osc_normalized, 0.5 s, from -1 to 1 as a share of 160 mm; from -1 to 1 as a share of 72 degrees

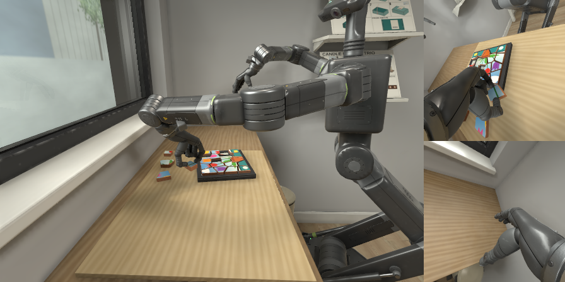R 485 -177 255, 0 -1 -100, 97 -26 0, 96, tips 15 -12 123, 21 106 124, 4 106 125, -13 107 122, -28 104 102. L 467 411 87, 0 1 -100, 36 93 1, 15, tips 17 -25 107, 17 -67 108, 6 -43 67, -10 -41 59, -21 -40 53. Base. Camera 94 1006 395, 42 -85 -31, -90 -43 -3

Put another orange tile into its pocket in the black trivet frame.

[0.000, 0.000, 0.000, 0.000, 0.000, 0.000, -1.00, 0.000, 0.000, 0.000, 0.000, 0.000, 0.000, 0.000, 0.000, 0.000, 0.000, 0.000, 0.000, 0.000, 0.000, 0.000, -0.024, -0.316, 0.004, -0.005, 0.001, 0.541, 0.99, 0.000, 0.000, 0.000, 0.000, 0.000, 0.000, 0.000, -0.007, -0.013, -0.006, -0.006, -0.011, -0.001, -0.002, -0.007, 0.000, 0.000, 0.000]
